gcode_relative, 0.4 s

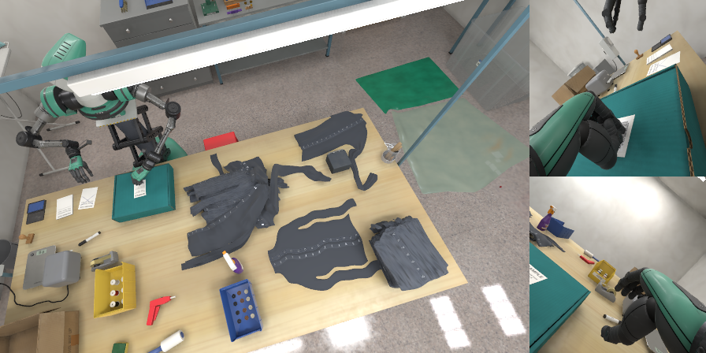R 512 -116 219, 57 11 -82, 80 15 58, 63, tips 15 8 125, 21 85 125, 4 85 125, -12 86 121, -27 87 110. L 552 112 89, 19 -38 -91, -40 81 -42, 0, tips 21 -44 80, 17 -47 124, 7 -43 74, -10 -41 66, -22 -39 60. Base. Camera 1407 835 1450, -44 4 -90, 24 97 -8

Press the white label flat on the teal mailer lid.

T1 G91 G1 X0.0 Y0.0 Z0.0 A0.0 B0.0 C0.0 S62.4
T2 G91 G1 X0.2 Y8.0 Z44.2 A-0.3 B-0.3 C2.5 S0.0
